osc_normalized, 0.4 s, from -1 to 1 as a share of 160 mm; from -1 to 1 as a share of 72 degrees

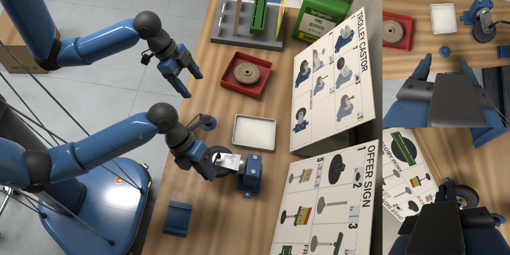R 574 -21 142, 56 -21 -80, -75 27 -60, 8. L 472 238 185, 55 -15 -82, -25 -97 0, 70. Base. Camera 615 -342 962, -13 48 -87, 98 21 -3

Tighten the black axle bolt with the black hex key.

[-0.056, 0.024, 0.000, -0.003, 0.005, -0.100, 1.00, 0.000, 0.000, 0.000, 0.000, 0.000, 0.000, -0.49, 0.000, 0.000, 0.000]
